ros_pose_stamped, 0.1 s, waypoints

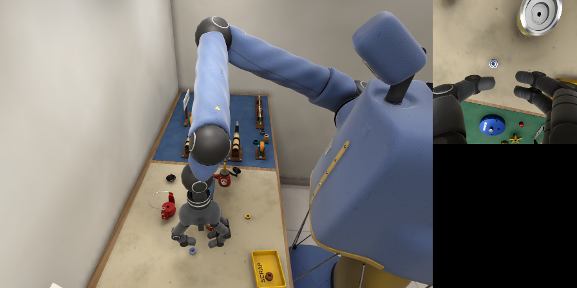R 488 310 73, -2 3 -100, -92 -39 1, 33, tips 0 -28 159, 15 27 161, -15 27 161. Camera 327 718 781, 22 -76 -61, -96 -28 0
pose: {position: {x: 0.4883, y: 0.3100, z: 0.0726}, orientation: {x: -0.833, y: 0.553, z: 0.018, w: 0.007}}
gripper: {position: 0.0331}
thumb: {thumb_x: 0.0000, thumb_y: -0.0283, thumb_z: 0.1591}
index: {index_x: 0.0152, index_y: 0.0272, index_z: 0.1606}
middle: {middle_x: -0.0152, middle_y: 0.0274, middle_z: 0.1606}

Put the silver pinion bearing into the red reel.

pose: {position: {x: 0.5216, y: 0.3081, z: 0.0466}, orientation: {x: -0.755, y: 0.656, z: 0.000, w: 0.000}}
gripper: {position: 0.0323}
thumb: {thumb_x: 0.0000, thumb_y: -0.0282, thumb_z: 0.1592}
index: {index_x: 0.0152, index_y: 0.0273, index_z: 0.1605}
middle: {middle_x: -0.0152, middle_y: 0.0275, middle_z: 0.1605}
